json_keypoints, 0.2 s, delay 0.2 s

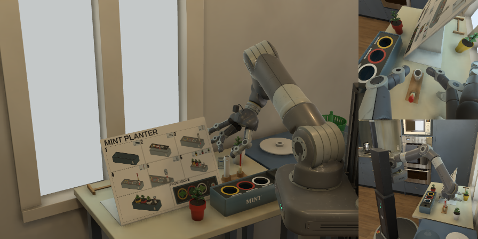R 276 -528 133, 52 48 -71, 68 -74 0, 40, tips 0 -33 175, 30 124 157, 0 30 178, -30 123 158. Base. Camera 407 1479 1060, 2 -93 -37, -100 -2 -1
{"arm": {"points": [213.6, -585.9, 217.6, 255.4, -506.1, 132.8, 296.2, -550.3, 132.7], "thumb": [0.0, -32.9, 175.5], "index": [30.3, 124.5, 157.2], "middle": [0.0, 30.5, 177.7], "ring": [-30.3, 123.3, 158.4]}, "base": [0.0, 0.0, 0.000]}

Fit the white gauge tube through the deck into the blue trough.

{"arm": {"points": [212.9, -585.5, 178.0, 257.5, -508.7, 93.2, 292.8, -547.0, 93.1], "thumb": [0.0, -28.9, 175.4], "index": [30.3, 125.2, 156.9], "middle": [0.0, 26.5, 177.7], "ring": [-30.3, 124.9, 157.4]}, "base": [0.2, 0.0, 0.000]}
